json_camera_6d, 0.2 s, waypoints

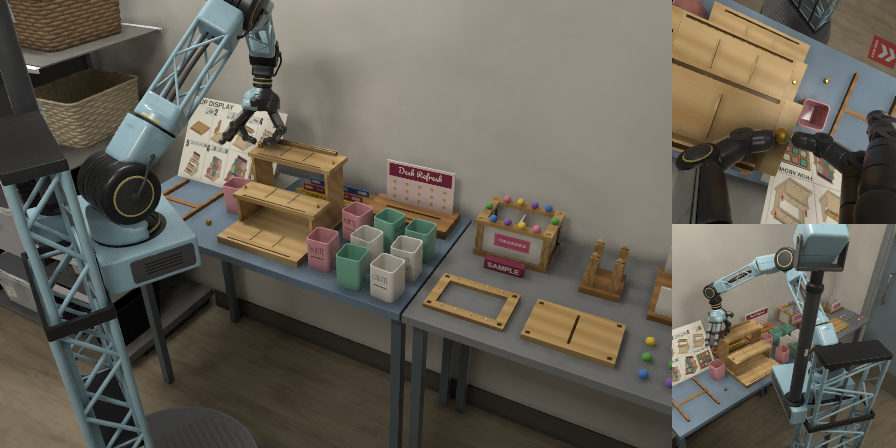R -241 -252 1928, -9 96 28, -98 -14 16, 20, tips 0 -24 156, 30 111 167, 0 19 159, -30 112 167. Base. Camera 1020, -3 -85 -52
{"arm": {"position": [-0.241, -0.252, 1.928], "rotation": [-0.194, 0.261, -0.946, -0.977, -0.136, 0.163], "gripper": 0.020, "thumb": [0.000, -0.024, 0.156], "index": [0.030, 0.111, 0.167], "middle": [0.000, 0.019, 0.159], "ring": [-0.030, 0.112, 0.167]}, "base": [0.000, 0.000, 0.000]}

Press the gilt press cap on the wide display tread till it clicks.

{"arm": {"position": [-0.241, -0.253, 1.928], "rotation": [-0.194, 0.261, -0.946, -0.977, -0.136, 0.163], "gripper": 0.021, "thumb": [0.000, -0.023, 0.158], "index": [0.030, 0.122, 0.159], "middle": [0.000, 0.020, 0.159], "ring": [-0.030, 0.122, 0.160]}, "base": [0.000, 0.000, 0.000]}
